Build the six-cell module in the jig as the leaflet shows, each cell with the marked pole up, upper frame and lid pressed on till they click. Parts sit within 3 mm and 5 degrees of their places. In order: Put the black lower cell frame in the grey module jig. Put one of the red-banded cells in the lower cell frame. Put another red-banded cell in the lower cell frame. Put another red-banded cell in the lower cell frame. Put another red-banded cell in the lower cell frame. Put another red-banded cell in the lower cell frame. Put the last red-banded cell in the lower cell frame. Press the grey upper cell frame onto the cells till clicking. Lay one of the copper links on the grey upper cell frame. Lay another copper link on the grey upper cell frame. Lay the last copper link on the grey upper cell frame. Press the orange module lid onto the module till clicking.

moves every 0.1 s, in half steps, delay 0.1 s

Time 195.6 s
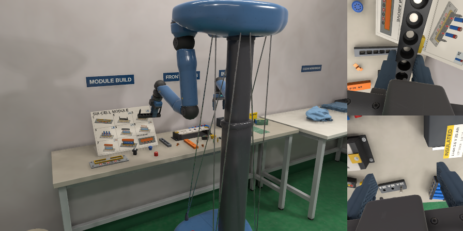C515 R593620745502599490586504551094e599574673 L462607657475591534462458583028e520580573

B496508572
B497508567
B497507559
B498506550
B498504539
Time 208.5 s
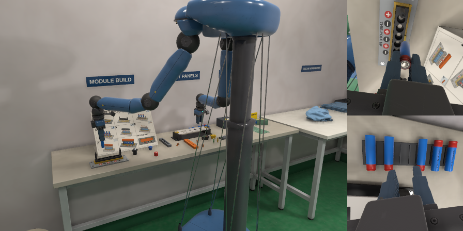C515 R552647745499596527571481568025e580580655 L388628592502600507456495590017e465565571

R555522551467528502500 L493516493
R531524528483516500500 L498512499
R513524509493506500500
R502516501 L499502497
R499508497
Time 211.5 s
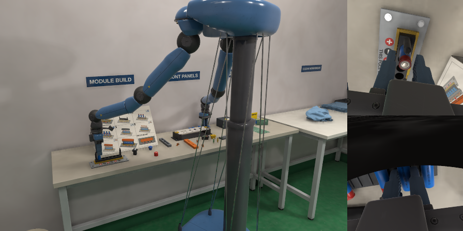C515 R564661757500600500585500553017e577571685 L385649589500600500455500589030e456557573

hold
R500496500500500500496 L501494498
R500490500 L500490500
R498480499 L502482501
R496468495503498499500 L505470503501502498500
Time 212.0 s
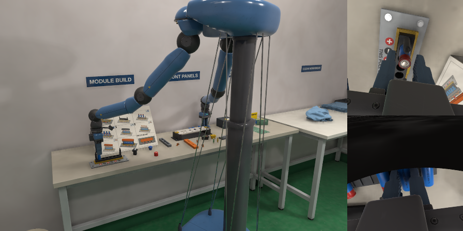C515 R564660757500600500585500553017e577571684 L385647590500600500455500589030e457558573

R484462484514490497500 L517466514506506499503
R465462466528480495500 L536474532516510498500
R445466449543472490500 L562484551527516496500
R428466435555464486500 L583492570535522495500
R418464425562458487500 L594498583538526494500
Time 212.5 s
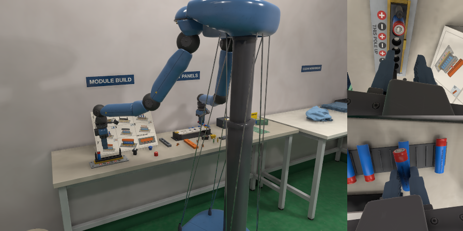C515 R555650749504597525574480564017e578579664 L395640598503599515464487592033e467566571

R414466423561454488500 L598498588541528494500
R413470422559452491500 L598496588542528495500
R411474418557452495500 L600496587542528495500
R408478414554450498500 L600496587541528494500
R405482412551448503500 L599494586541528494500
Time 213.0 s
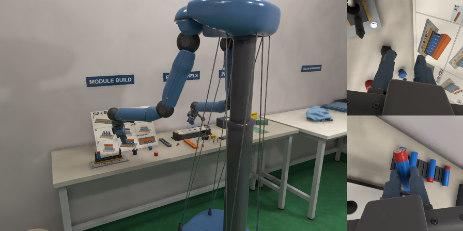C515 R532642727492569572542437565017e593581635 L421640621516587547486454588033e486576569

R404488406547446505500 L598494583543526493500
R405494402542444506500 L600494584543526493500
R404496399539442507500 L601494583543526493500
R406496396539442507500 L599492582543526493500
R408496397539444507500 L599492582543526493500
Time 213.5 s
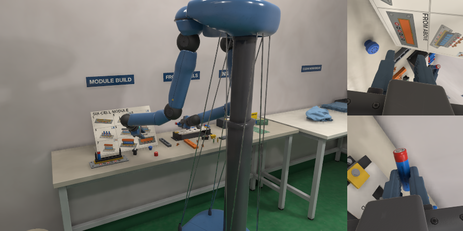C515 R506639702450535579516414548017e603579637 L449638644535562570502424565033e496579569

R411498399538446509500 L600492580543526493500
R426500414532454507500 L598494576541524494500
R449500436522466503500 L593494570539522492500
R471500464512480501500 L576494559532518495500
R488500485 L552494540522512496500
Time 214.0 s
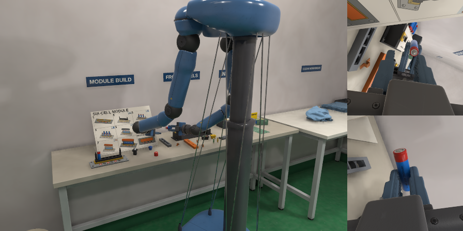C515 R488638680421511560506404526017e596580642 L475636664555531578508406532033e497578574

L530496523514508497500
hold
L502500501
hold
hold
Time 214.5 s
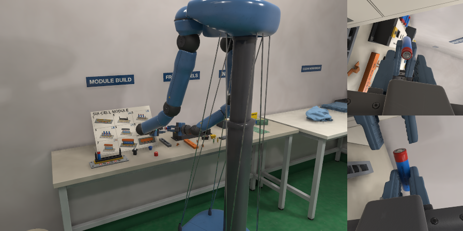C515 R487638679420511559506404526017e596581642 L480635668559524577508403523033e495577579

L504500505
R500500500 L508502513
L513504521
L516504523
L512502518
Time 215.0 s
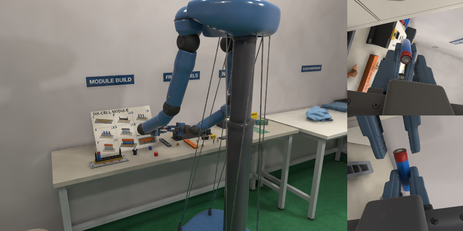C515 R487638679420511559506404526017e596581642 L482636672559524577508403523033e494576580

L507500512500500500481
hold
L502500501
hold
hold
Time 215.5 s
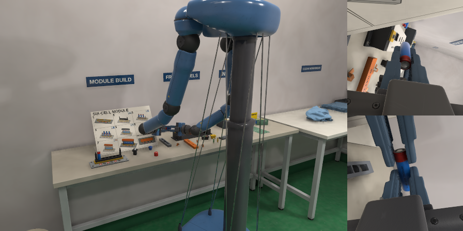C515 R487638679420511559506404526017e596581642 L484636674559524577508403523017e494576582

hold
R500500500500500500515 L500500500500500500496
hold
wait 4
R501500498 L500498500
R505498496 L499498502
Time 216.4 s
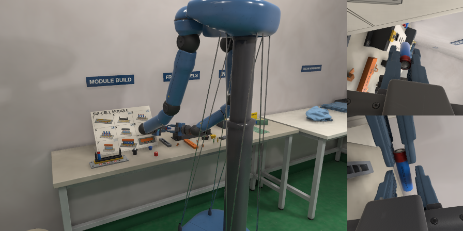C515 R487638679420511559506404526032e596581642 L484636674559524577508403524017e494576582

R512498493 L496500502
R523498491 L487500501497500501500
R535496495496506499493 L478500497494498501500
R550496522487518498500 L458496476486492503500
R561498553478530497500 L438494453477488506500
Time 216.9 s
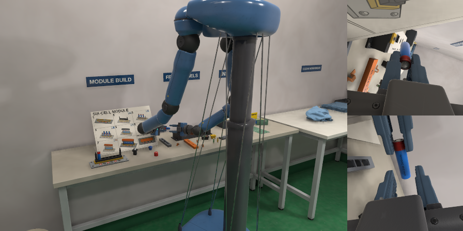C515 R491638678420511559506404526032e600580643 L481636674559525577509404525017e493575583

R573502578469540496500 L423492431468484508500
R582502594465548495500 L414490420464482507500
R584504600463550494500 L412490416461480508500
R583504602463550494500 L409490417458480508500
R584504600463550494500 L407490416458478508500
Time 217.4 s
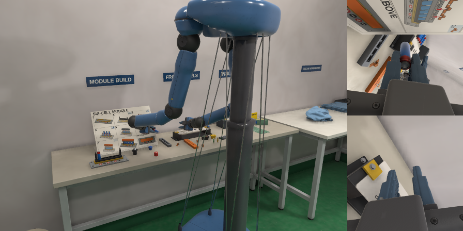C515 R512638699448535578517415549025e609578637 L460634656544551573508416554017e497578572

R584506598461550493500 L406490415458478508500
R583508595457550495500 L407490413458476508500
R584510593456548497500 L407490413458474508500
R584512590455546499500 L405490412457470507500
R583516588451544501500 L404488413457468507500
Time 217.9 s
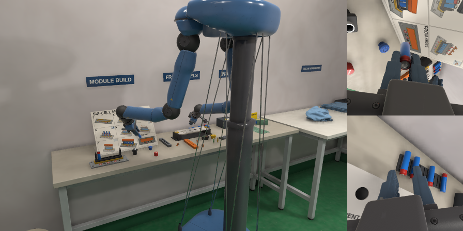C515 R535640725485566573540436566025e599579629 L434631632525579555498443582017e493578569

R583520585449542504500 L404488413454468507500
R584522583448540506500 L405488412454466507500
R582524582444538508500 L405486412454466507500
R579524580446538509500 L410486412456466509500
R573520571450536510500 L424490427464472507500
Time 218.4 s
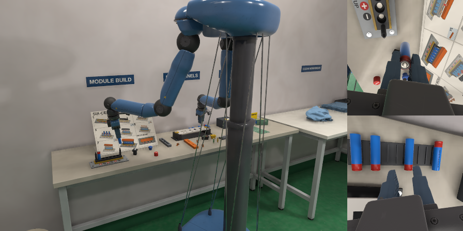C515 R557646747502594535569473568025e581581652 L408628608507597523472480594017e481574571

R565520561456530509500 L438496441469478506500
R546522543468520505500 L461506461481486504500
R525524524482512502500 L483514482491492503500
R510522507493506500500 L494516494
R504516501 L498510499
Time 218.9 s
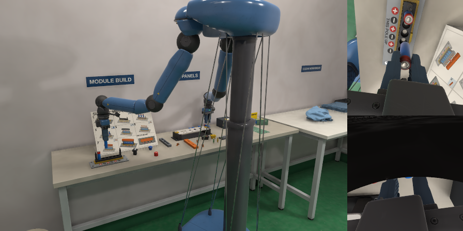C515 R571652761500600502584499555025e580571685 L395628595500600501456499590017e471569572

R501508498 L498504499
hold
hold
L502500501
hold
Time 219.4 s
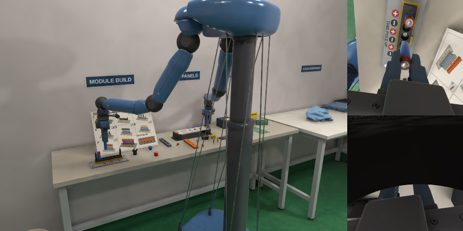C515 R572655761500600500585500553025e580570686 L394630594500600500455500589017e471568572

R500500500
R500502500 L500500500
R500504500 L501508498
R500508500 L501520498
R500514500 L500536500
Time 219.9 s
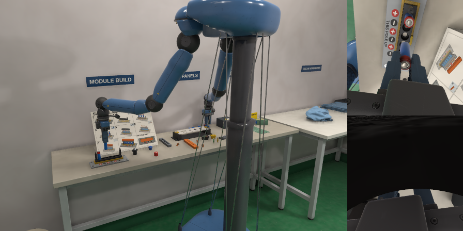C515 R572656762500600500585500553025e580570687 L394631594500600500455500589017e471569572

R500518500 L500546500
R500520500 L500548500
R500518500 L501542498
R501512498500502500500 L500532500500500500500
R501506498 L500522500
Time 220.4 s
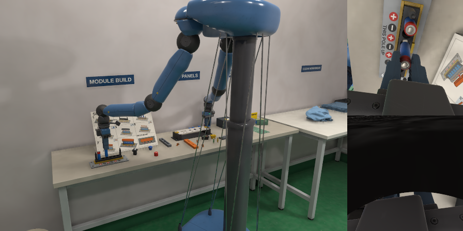C515 R572661762500600500585500553025e579568689 L394643594500600500455500589017e470568573

L500518500
L501516498
L500510500
R500500500 L500506500
hold
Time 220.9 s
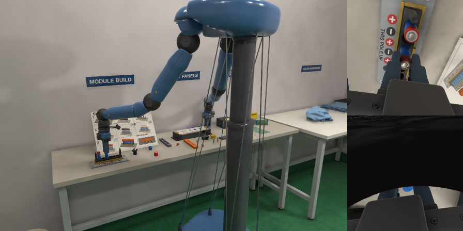C515 R572661761500600500585500553025e579568690 L394648594500600500455500589017e468566573

hold
R500498500500500500489 L500504500500500500513
hold
R500500500
hold
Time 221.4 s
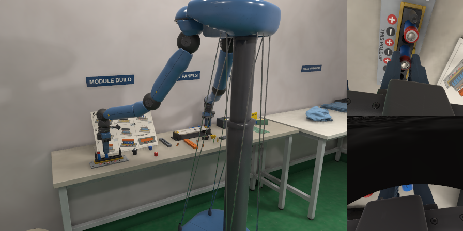C515 R572661761500600500585500553025e579568690 L394648594500600500455500589017e468566573

L500500500
hold
R500500500500500500496
R500494500 L503494499
R500488500 L500488500
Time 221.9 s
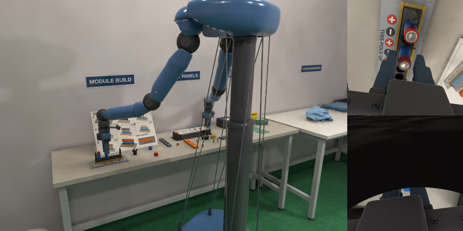C515 R572661761500600500585500553017e579568690 L394648594500600500455500589030e468566573

R498478499502498501500 L502478501
R494468494504496501500 L505468503501500498503
R479464481514488500500 L521468519509502494500
R461466464527478499500 L540472537518504491500
R443472445542466499500 L566482556528506487500
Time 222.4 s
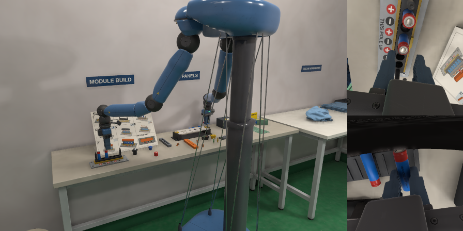C515 R570655760500600505583497556017e580573681 L396642596502600503456498590030e471568573

R426472431556458499500 L583490573536508483500
R414472423560452500500 L594492583540508481500
R412470419562450501500 L599490586542508480500
R412470419562450501500 L599490589542510480500
R411470421562452501500 L598490588542510480500
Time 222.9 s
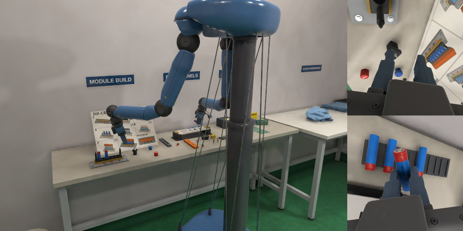C515 R547646740488583555553459574017e586581640 L421639618520591537460473588033e484575571

R420474429553456500500 L586490577538508482500
R433478438543464500500 L570492561532506485500
R442482444538468501500 L560492555526504486500
R445484446533470501500 L556492550525504488500
R447484447532470500500 L554492546524504490500
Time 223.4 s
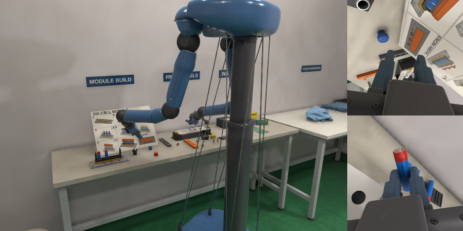C515 R529640722465553577528427563017e601578626 L442636636535572560460453579033e493578570

R450484449532472500500 L552492545524504490500
R450484449531472501500 L552492545522506488500
R445482446533470501500 L557492548524506490500
R440480438539468500500 L562490554528506487500
R437478433542466499500 L567488558529506486500
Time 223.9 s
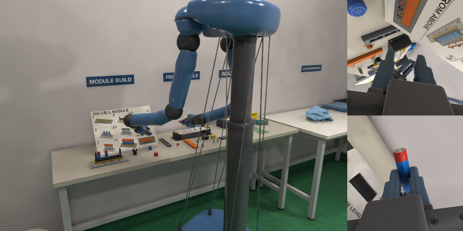C515 R514635708444530578512411543017e608577630 L457634649544553572459440569033e497579570

R428474425545462501500 L577486564534506485500
R423472417548458501500 L589486572538508482500
R438478427540464501500 L589486575540508481500
R459486450527476499500 L583484570538508482500
R478492475514488500500 L565486554531506487500
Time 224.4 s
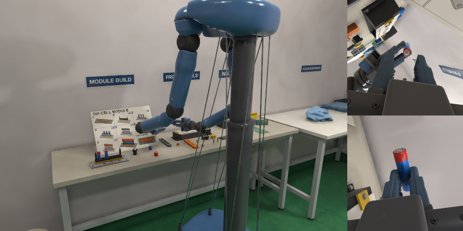C515 R497630688421502561504400508017e605579638 L480630668556519581452428550033e499578574

L543492534518504491500
L522496517509502497500
hold
hold
hold
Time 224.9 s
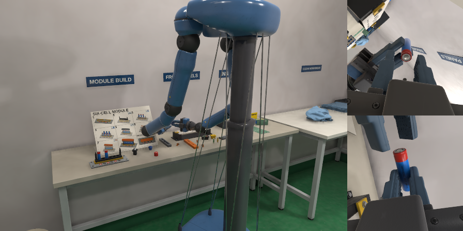C515 R495629686419500558504400504017e604579639 L488629675558506581450424542033e497577581

L504498505
L508498513
L514500519
L516500523
L514498519
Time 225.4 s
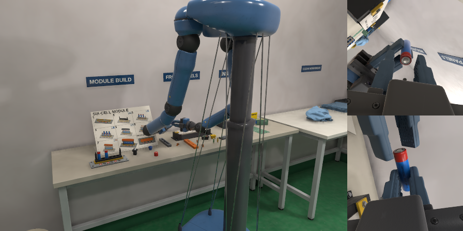C515 R495629686419500558504400504017e604579639 L490629678558506581450424542033e497576582

L508498513500500500481
hold
hold
hold
hold
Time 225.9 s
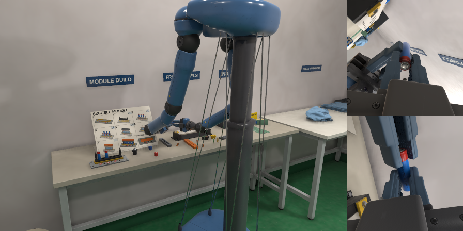C515 R495629686419500558503400505017e604579639 L491628680558506581449424542018e497576583

hold
R500498500500500500515 L500500500500500500496
hold
hold
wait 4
R506500494 L499498502
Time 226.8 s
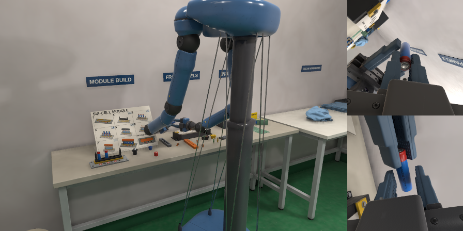C515 R495629686419500558503400505032e604579639 L491629680558506581450424542017e497576584

R513500492 L493498503
R524502492496504499500 L486500500497500501500
R533502498488510499493 L474500492491498503500
R539506521473524501500 L454500471482496509500
R541510547457538503500 L438500449472494513500
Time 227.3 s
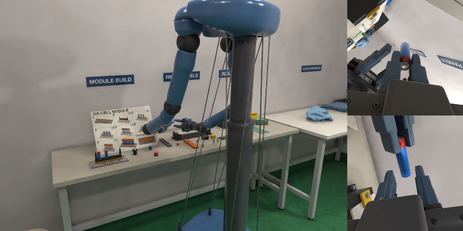C515 R500629685421503561503400509032e608578639 L488629680558509581450425544017e496576583

R539514560448546501500 L430500436468492515500
R538516565445548499500 L428500432467492516500
R537516566442548500500 L428500432466492515500
R537520566441548501500 L428500432466492515500
R540522566441550501500 L426502431466494515500
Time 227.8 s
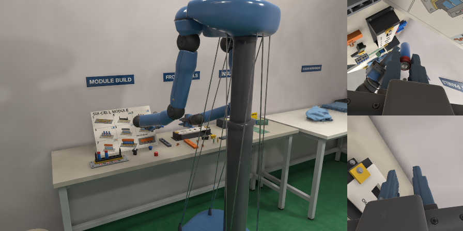C515 R511633701450536579517415549025e610577636 L469629663549540578456434561017e500579572

R543526568440552500500 L422502426463494516500
R545528569434552501500 L417500420459492518500
R548532571430556501500 L411498413458492520500
R551538575425558500500 L406498407455492520500
R551540578422560501500 L402498405452490521500
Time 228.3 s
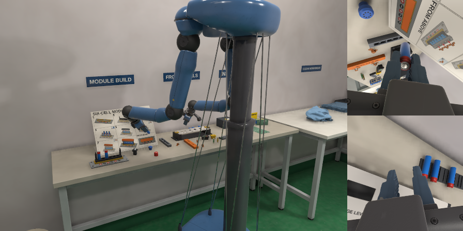C515 R523640720485579559550454574025e593581636 L447629642534572560460453579017e497579569

R551540578424560502500 L401496404452490521500
R545538569434552501500 L402494402452492521500
R532534546455536499500 L400492401452492521500
R517530521475518498500 L405492402454492522500
R507524504491508499500 L413494407458492520500
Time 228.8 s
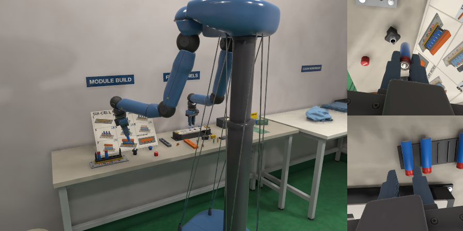C515 R535651738500600504583498556025e572577666 L420628615513596525459482589017e487576571

R503514499 L429500426466494515500
R500506500 L455510455479498510500
L481518482489500505500
L495516497
R500500500 L501510503
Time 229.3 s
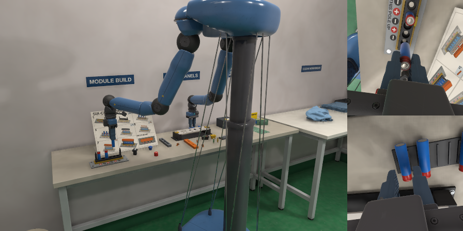C515 R536655739500600500585500553025e571576670 L404629599501600500455500589017e479573572

L502504501
hold
hold
hold
R500504500 L500506500
